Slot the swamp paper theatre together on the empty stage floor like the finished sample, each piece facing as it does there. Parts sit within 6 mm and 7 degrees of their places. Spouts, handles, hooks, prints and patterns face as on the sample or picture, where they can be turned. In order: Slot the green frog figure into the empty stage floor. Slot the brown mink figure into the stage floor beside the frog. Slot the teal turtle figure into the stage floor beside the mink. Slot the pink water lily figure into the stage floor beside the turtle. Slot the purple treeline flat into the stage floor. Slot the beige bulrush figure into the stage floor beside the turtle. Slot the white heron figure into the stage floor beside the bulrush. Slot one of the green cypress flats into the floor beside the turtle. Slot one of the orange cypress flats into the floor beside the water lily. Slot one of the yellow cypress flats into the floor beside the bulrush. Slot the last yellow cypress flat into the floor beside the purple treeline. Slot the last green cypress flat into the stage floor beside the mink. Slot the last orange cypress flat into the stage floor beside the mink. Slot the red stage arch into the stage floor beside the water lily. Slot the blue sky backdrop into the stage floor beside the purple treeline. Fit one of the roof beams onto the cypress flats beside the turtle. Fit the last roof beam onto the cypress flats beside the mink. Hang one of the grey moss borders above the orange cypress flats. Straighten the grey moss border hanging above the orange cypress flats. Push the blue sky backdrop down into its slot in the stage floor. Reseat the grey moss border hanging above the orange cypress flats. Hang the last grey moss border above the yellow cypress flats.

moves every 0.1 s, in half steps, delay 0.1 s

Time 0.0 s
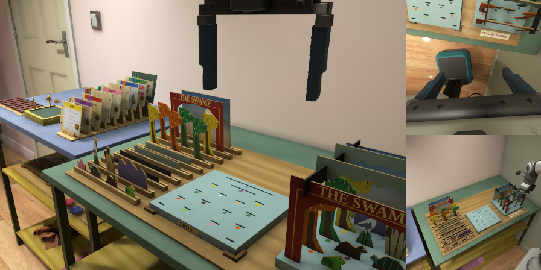C520 R516524346499600500589500454110e439423316

hold
B503500496
B512500484
B524499467
R503502503 B534499448
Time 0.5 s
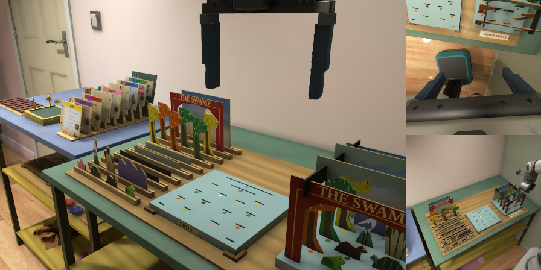C520 R518524346500600500588500452110e440423317

R504502501 B541499434
R500500497 B545497423
B545496419
B540497424
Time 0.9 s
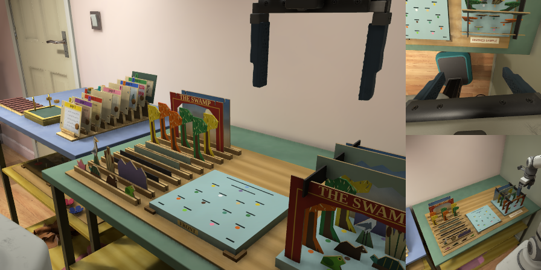C520 R533524346499600500581500442110e451423326

B530496437
B519494459
R501500499
R497498500
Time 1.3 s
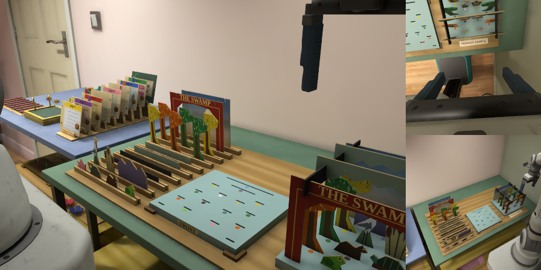C520 R543525340499600500572501431110e460423332

hold
hold
hold
hold
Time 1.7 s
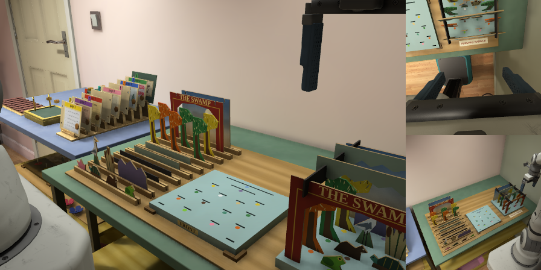C520 R543524340499600500572500431110e460423332

B500500500
R500508500e500508500
R500522500e500522500
R500540500e501538501
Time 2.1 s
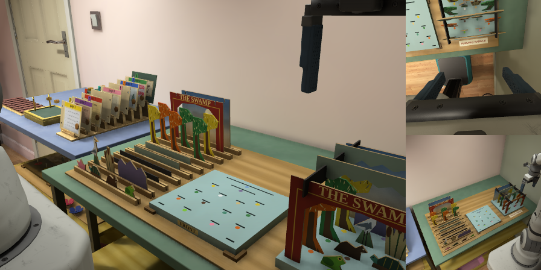C520 R542525340499600500572500431110e460423332

R500552500e503546500
R500556500e504548501
R500550500e503546500
R500542500e500544500
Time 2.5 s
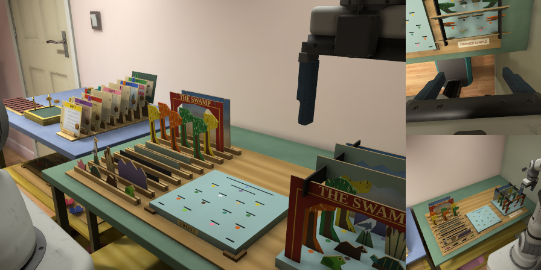C520 R542536340499600500572501431110e461432332

R500534500e496542499
R500522500e493534499
hold
hold
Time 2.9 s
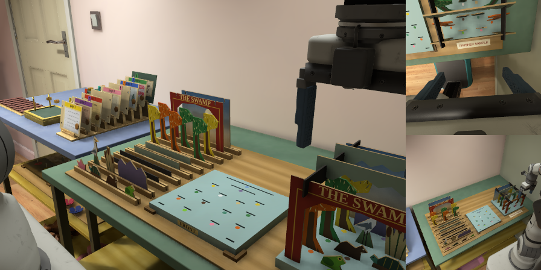C520 R542542340499600500572500431110e460440332

hold
hold
hold
R494508492505500494500
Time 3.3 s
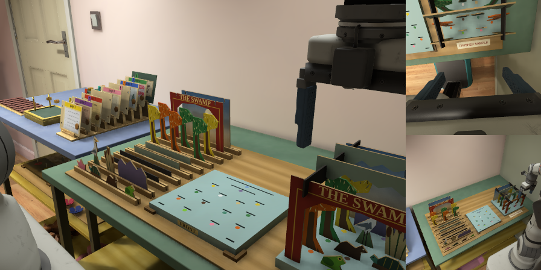C520 R542542340499600500572500431110e460441332

R486516480514500488500
R472530462524498479500
R462538450532496470500
R457544443536498465500
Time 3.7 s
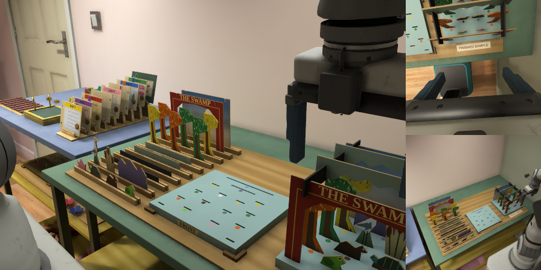C520 R539546335509599512573501432110e455439330

R459544441536498465500
R459544441535498467500
R459542441535498467500
R459538444534498468500
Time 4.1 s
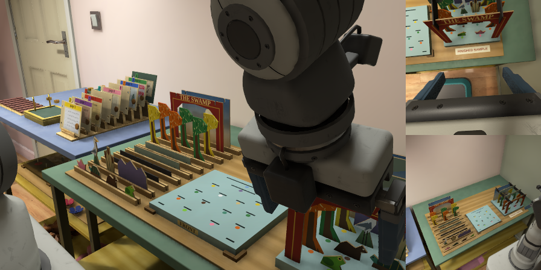C520 R530555323532588536574501433110e448438325

R471530455527498473500
R481520470517498481500
R491510486509498490500
hold
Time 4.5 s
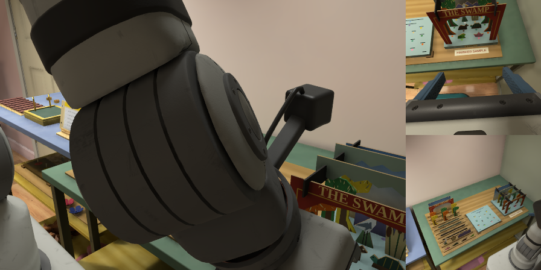C520 R524560315545574550575500433110e454440316

hold
hold
hold
R499502513492502506496
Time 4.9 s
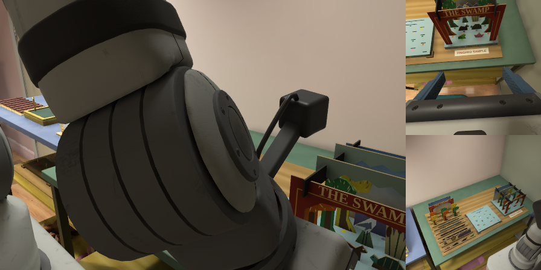C520 R524560315545573551575500434110e455440315

R497504527484506515485
R495504547476510524500
R493506556470512530500
R493506561469514531486
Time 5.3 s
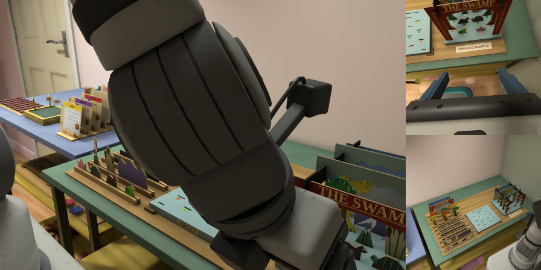C520 R523561322538583540572501430095e451439321

R489506563470516530500
R486506563476518527500
R484506563479520527500
R477508571482524526486
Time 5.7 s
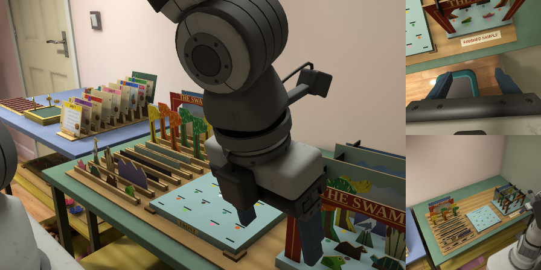C520 R521563334523596519564500423081e445438328

R468514584482532526500
R456520597486540525483
R445526609491546519500
R437530615495552514486
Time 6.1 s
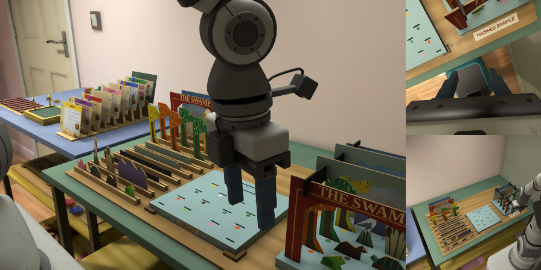C520 R514566351508600503545499411055e448438333

R426532616499556510500
R418534612500558508489
R409536604502558507500
R402536597503558505493
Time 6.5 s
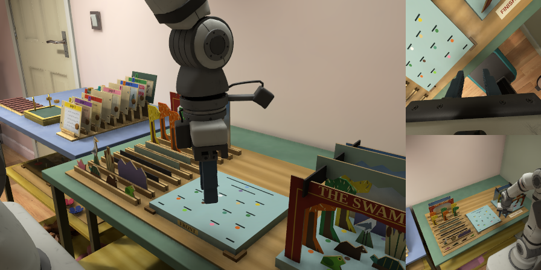C520 R500572374503600499509498400035e451439341

R393536589503560505500
R388536582504560504494
R385536577504558504500
R383536570503558503495
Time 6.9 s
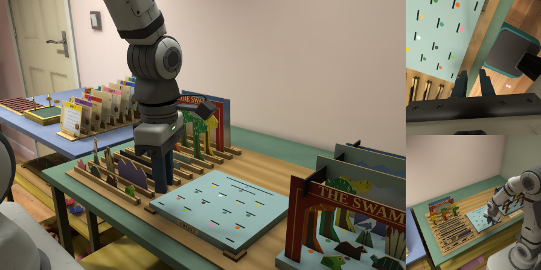C520 R479579392501600499470499405022e451441352

R389532561502554504500
R401530553502548504500
R427522539503536503500
R452514524501524501500
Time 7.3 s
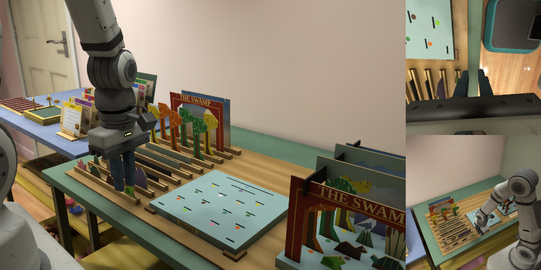C520 R458586404500600499440500420017e446444363

R477506511501512501500
hold
hold
hold
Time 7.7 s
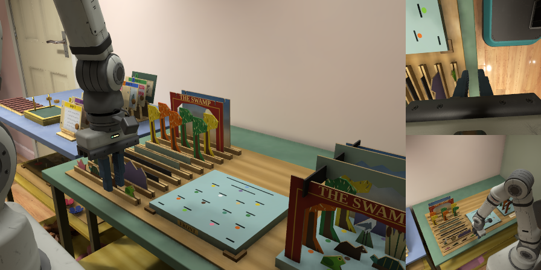C520 R454587407500600500434500425017e443445367

hold
R505490515
R510482531
R517480553
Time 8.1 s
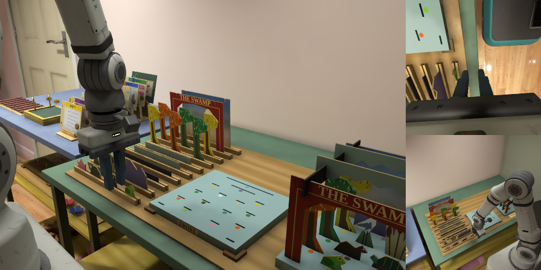C520 R455586409500600500434500425017e443445367

R519490560
R517524550500502500500
R510558531
R505568512
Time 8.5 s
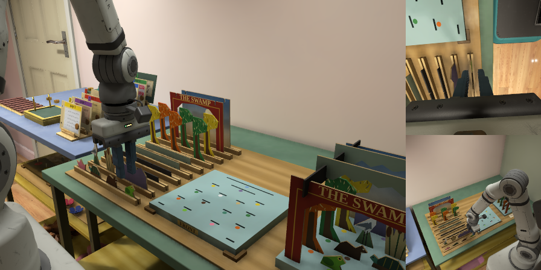C520 R458587418500600500433500426017e445447371

R500554503
R499528499
R499510499
hold
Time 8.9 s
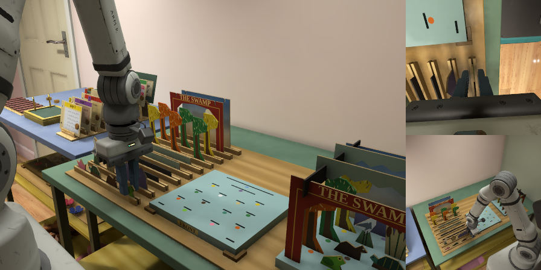C520 R458596420500600500433500426017e448453382

R500500500500500500483
R500500500
hold
hold
hold
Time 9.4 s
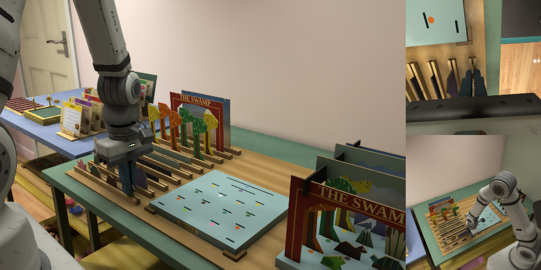C520 R458596420500600500433500426003e448453382

hold
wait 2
R500484500
R501464499
R511444494
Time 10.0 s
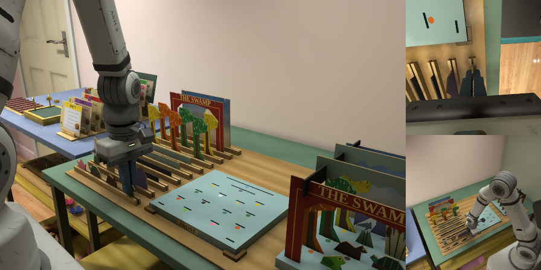C520 R458596420500600500433500426003e448453381

R528438487
R555454474
R583480462
R605504452
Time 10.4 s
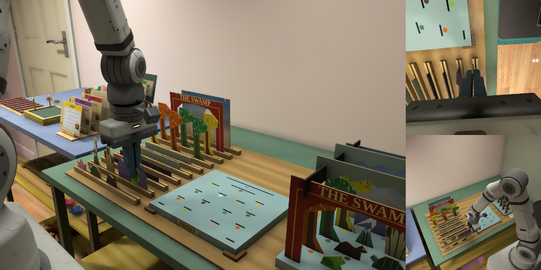C520 R464585417500600500433500426003e448447371

R613512449
R601514453
R580514462
R548518476
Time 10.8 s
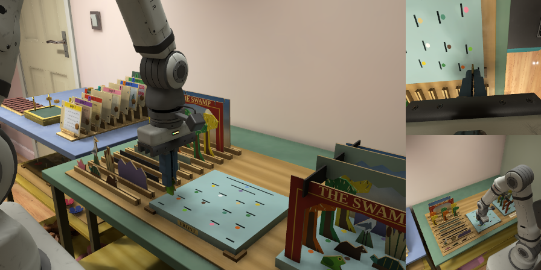C520 R484586407499600500433500426003e458448367

R522522490
R507518498
hold
R501502499
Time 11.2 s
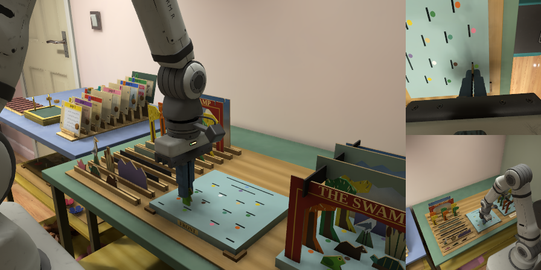C520 R491590404500600500433500426003e463450368

R500502500
hold
hold
hold
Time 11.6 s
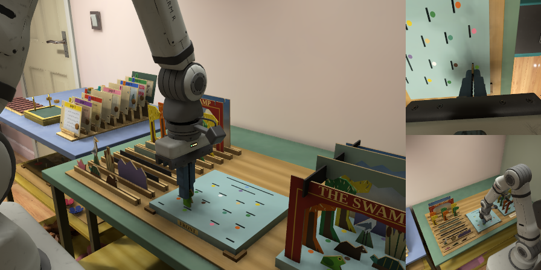C520 R491591404500600500433500426003e464450369

hold
R500504500
R501506499
R501508499
R500510500
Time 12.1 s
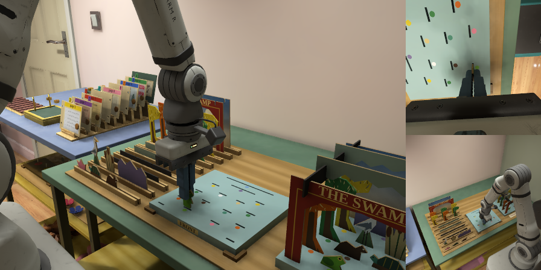C520 R491591404500600500433500426003e464450369

R500510500
R500510500
R500510500
R500510500
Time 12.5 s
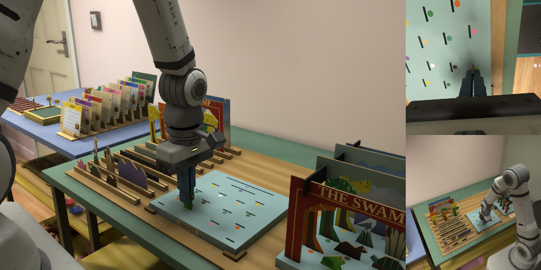C520 R491593404500600500433500426003e465451371

R500510500
R500508500
R500506500
hold
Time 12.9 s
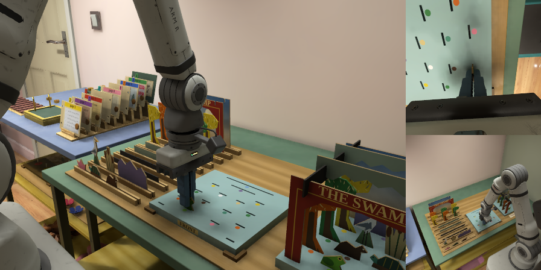C520 R491595404500600500433500426003e466452372

hold
R500500500500500500513
hold
hold
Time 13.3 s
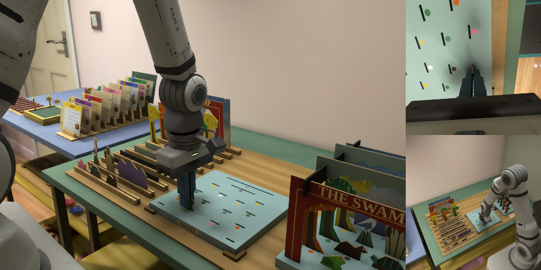C520 R491595404500600500433500426003e466453372

hold
hold
hold
hold
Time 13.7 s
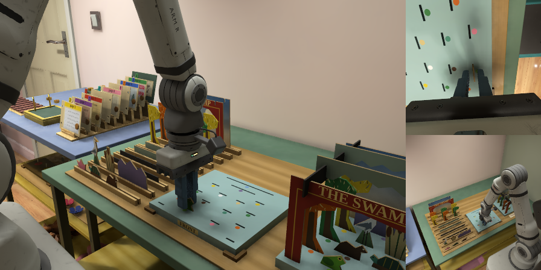C520 R491595404500600500433500426016e466453372

hold
hold
R499484499
R497466500
R490436502
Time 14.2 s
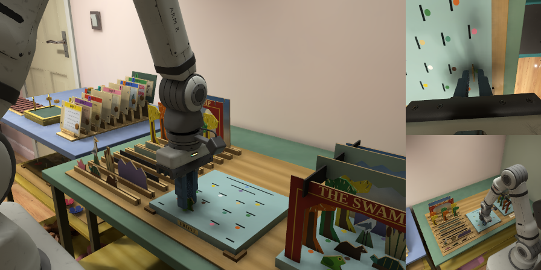C520 R491595404500600500433500426016e466452372

R479418505
R455420511
R430444518
R404482526
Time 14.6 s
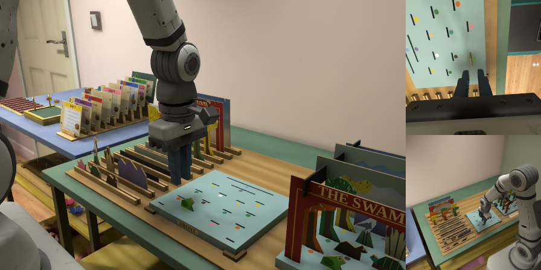C520 R487580405500600500433500426016e456445362

R387510533
R377528535
R377534535
R384536533
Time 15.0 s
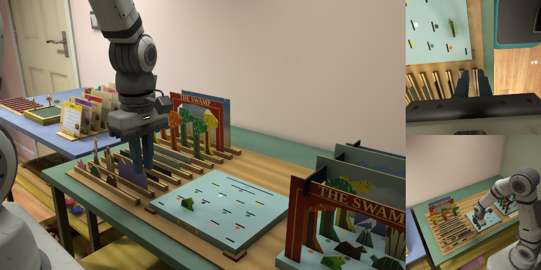C520 R466580411501600500433500426016e446444363

R397532528
R422524521
R447516514
R475508507
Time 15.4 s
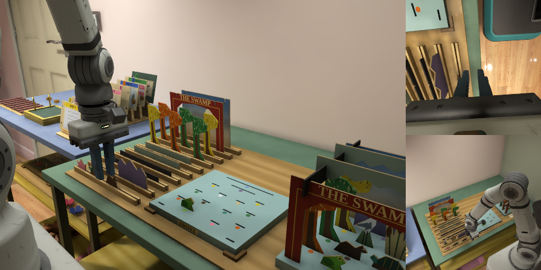C520 R447585417501600499433500426016e439446371

R492504503
hold
hold
hold
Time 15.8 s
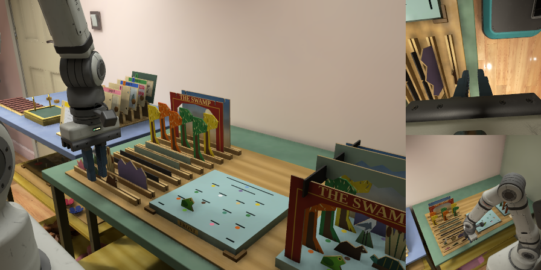C520 R442587418500600500433500426016e438447373

R505488515
R507480534
R513478555
R515490562
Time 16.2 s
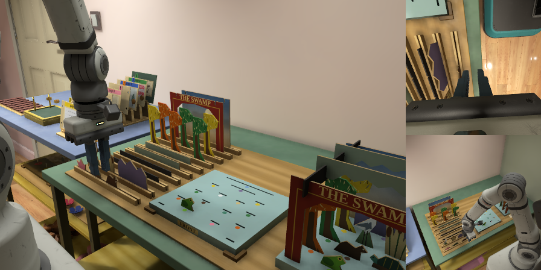C520 R443585421500600500433500426016e438447373

R514524550
R507560531
R502570513
R500554503
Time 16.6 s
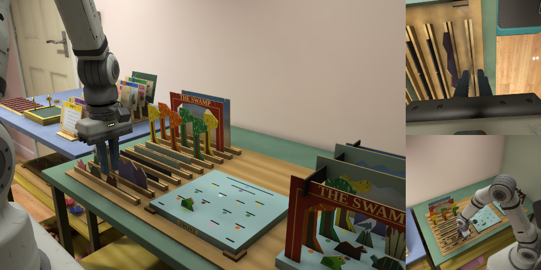C520 R445591431500600499433500426016e440452381

R500528500
hold
R500502500
R499500499501500501484
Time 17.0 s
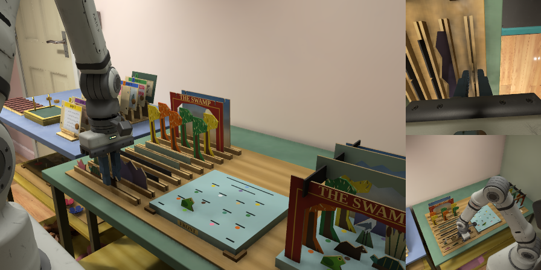C520 R445597431500600500433500426016e440456388

hold
R500498500500500500500
hold
hold
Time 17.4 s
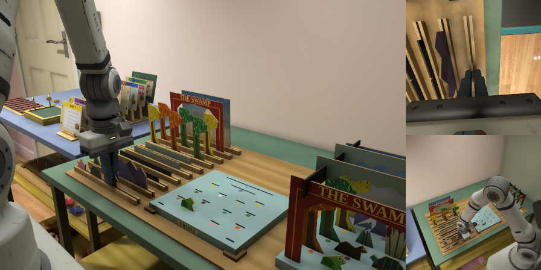C520 R445597431500600500433500426003e440456387

hold
hold
hold
R500496500
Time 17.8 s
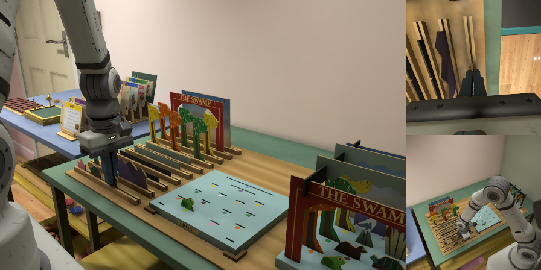C520 R445596431500600500433500426003e440456387

R500482500
R504462498
R519438493
R542428486
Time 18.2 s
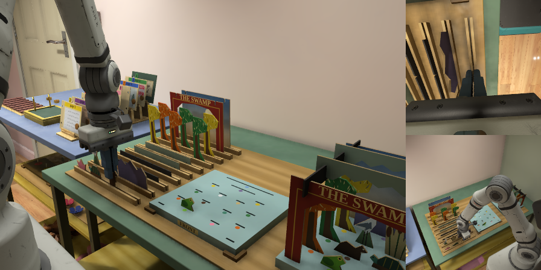C520 R446592431500600500433500426003e440454385

R579438472
R610460462
R631484453
R636502450
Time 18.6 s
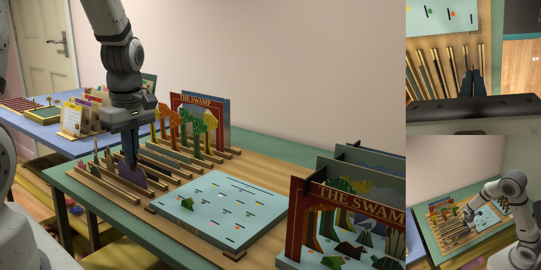C520 R463581425499600500433500426003e445447373

R637520449
R635528452
R620530460
R597528466
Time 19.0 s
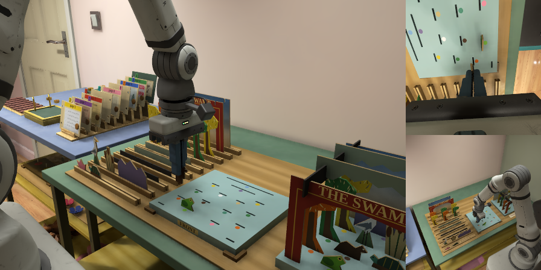C520 R489584415499600500433499426003e458449370

R560528478
R529528489
R508520497
R503510500
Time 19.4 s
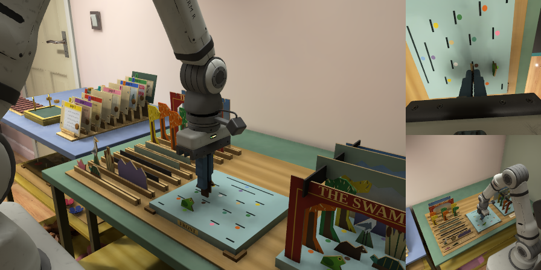C520 R500590411499600500433500426003e467453371

hold
R501502501
hold
hold
